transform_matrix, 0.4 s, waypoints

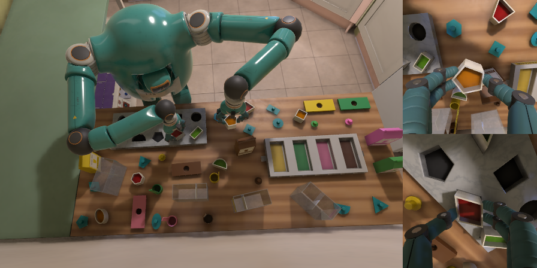R 346 13 908, -1 0 -100, -65 76 1, 36, tips 0 -27 145, 12 26 147, -12 26 147. L 408 244 1021, 0 1 -100, 38 92 1, 38, tips 0 27 145, 12 -26 146, -12 -28 147. Base. Camera 740 67 1841, -36 5 -93, 29 95 -6
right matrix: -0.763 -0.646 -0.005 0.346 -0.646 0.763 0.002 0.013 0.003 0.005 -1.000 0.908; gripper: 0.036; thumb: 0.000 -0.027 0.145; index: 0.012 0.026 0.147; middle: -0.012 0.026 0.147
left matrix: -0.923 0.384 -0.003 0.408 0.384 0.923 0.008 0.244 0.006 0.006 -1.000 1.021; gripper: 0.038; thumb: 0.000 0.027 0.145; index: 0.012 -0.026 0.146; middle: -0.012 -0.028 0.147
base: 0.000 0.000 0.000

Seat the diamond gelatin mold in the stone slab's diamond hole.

right matrix: -0.763 -0.646 -0.004 0.346 -0.646 0.763 0.003 0.013 0.001 0.005 -1.000 0.899; gripper: 0.017; thumb: 0.000 -0.019 0.143; index: 0.012 0.020 0.145; middle: -0.012 0.020 0.145
left gripper: 0.023; thumb: 0.000 0.012 0.140; index: 0.012 -0.015 0.144; middle: -0.012 -0.016 0.144
